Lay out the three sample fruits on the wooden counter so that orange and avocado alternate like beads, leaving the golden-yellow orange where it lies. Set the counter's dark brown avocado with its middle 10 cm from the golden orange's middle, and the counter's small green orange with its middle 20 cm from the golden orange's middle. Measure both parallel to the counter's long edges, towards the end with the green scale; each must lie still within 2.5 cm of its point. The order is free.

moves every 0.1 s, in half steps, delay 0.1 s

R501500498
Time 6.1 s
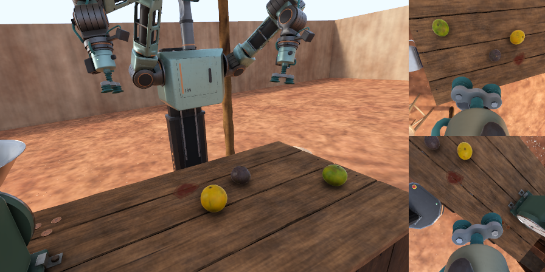C520 R439516397516596478484481403040e460433468 L563524427480596479402480500040e596456507

R513510499 L500500500
R529524500498500499500
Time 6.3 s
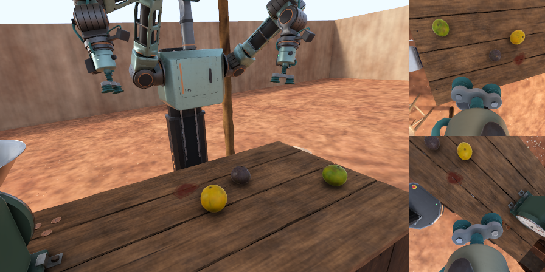C520 R439517396516596478484481403040e460433468 L563524427480596479402480500040e596456507

R552540502495496494500
R575554503489494488500
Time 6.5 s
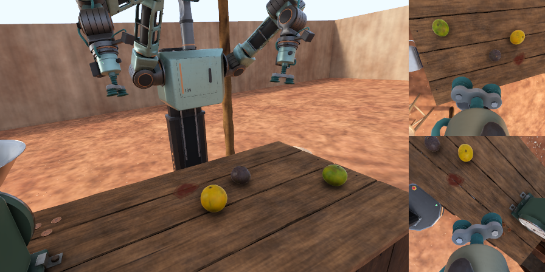C520 R443520397517596477484480403040e462434468 L563523427480596479402480500040e596456507

R588564507485492483500
R589568512481490478500e515512489
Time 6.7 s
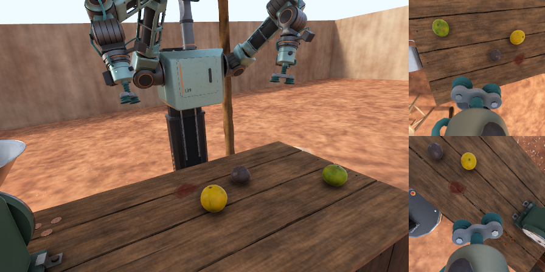C520 R452526397522594474486477404040e465435467 L563524427480596479402480500040e596456507

R588568517481490475500e495506482
R588568517481490475500e481504475
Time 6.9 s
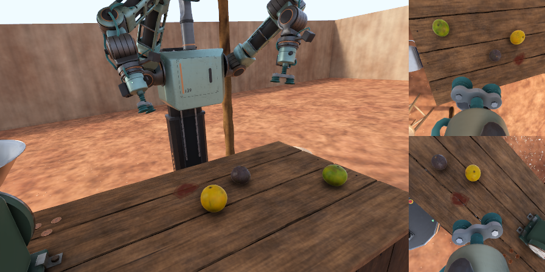C520 R461534399531590469487471405040e468437466 L563524427480596479402480500040e596456507

R587570518481490478500e492516463
R587570518481490478500e510534451
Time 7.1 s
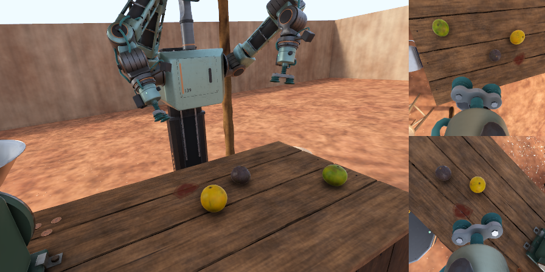C520 R471541401540584464488466407040e466437464 L563524427480596479402480500040e596456507

R587570518480488476500e520548443
R586572520480488476500
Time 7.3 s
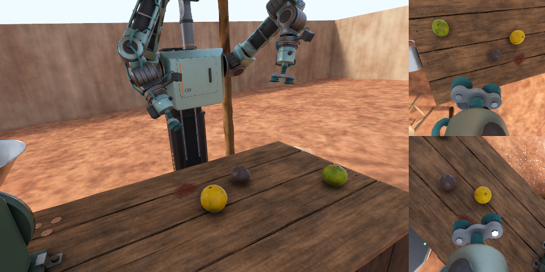C520 R480549403548578461489461409040e467441459 L563524427480596479402480500040e596456507

R582574522480490476500
R580576521480490476500
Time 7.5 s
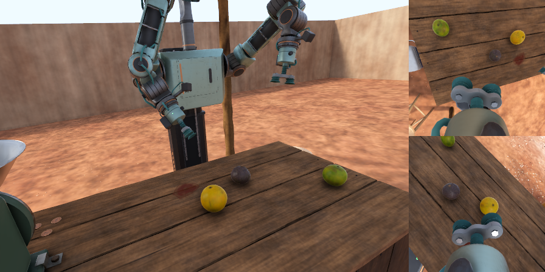C520 R489557405556571458489455411040e470447452 L563524427480596479402480500040e596457507

R577576519483490479500
R572578518489492485500e531594444
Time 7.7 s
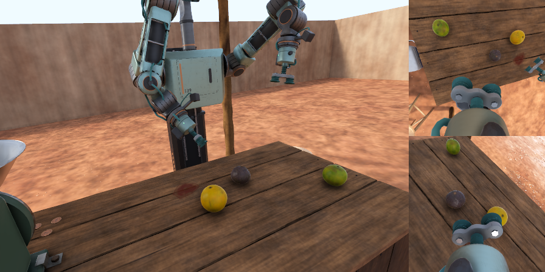C520 R498565408563563455488450414040e472455445 L563524427480596479402480500040e596457507

R557568515492496490500e529578462
R541552511e508552471
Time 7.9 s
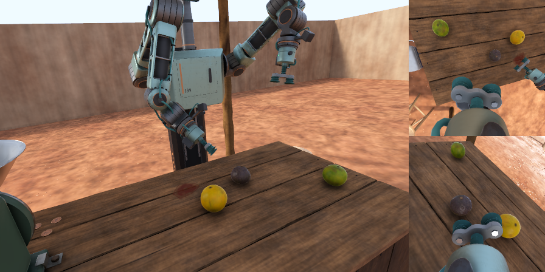C520 R505573410567558455488448415040e475465438 L563524427480596479402480500040e596456507

R524532504e494526481
Re496508492
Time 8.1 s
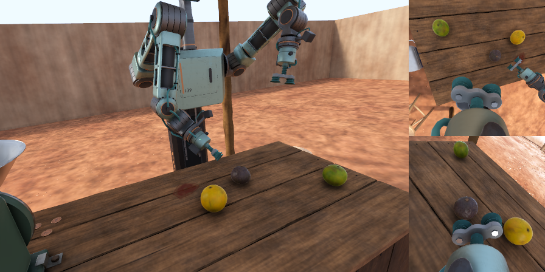C520 R509578411568557454487447416040e476471435 L563524427480596479402480500040e596456507

hold
hold
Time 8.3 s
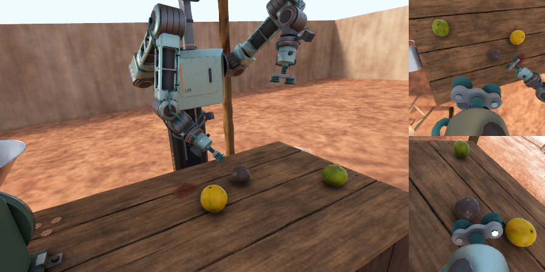C520 R509578411568557454487447416040e476473434 L563524427480596479402480500040e596456507

R503502499500500500460
R518516488
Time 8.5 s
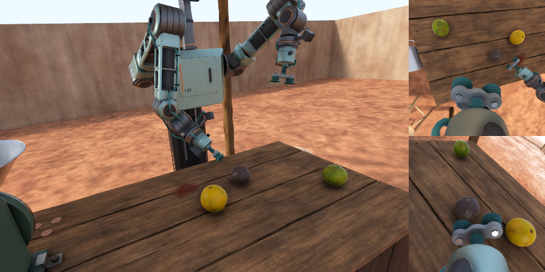C520 R509578411568557454487447416040e475473434 L563524427480596479402480500040e596456507

R535530478
R540534477e512524496
